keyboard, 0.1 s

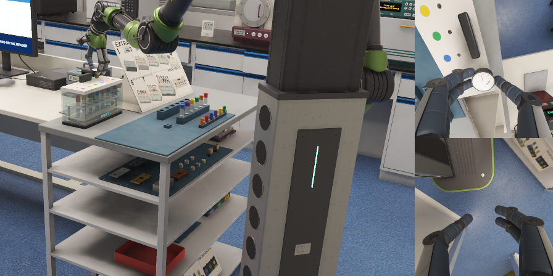R 410 722 1535, 0 100 0, -32 0 95, 39, tips 0 -29 145, 12 28 147, -12 28 147. L -393 407 1850, 0 100 0, -72 0 70, 32, tips 0 25 145, 12 -24 146, -12 -24 147. Base. Camera 1435, 2 33 94, 100 -7 0

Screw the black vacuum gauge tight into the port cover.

L> q1 x14 thumb 0 4 1 index 0 -3 1 middle 0 -4 1
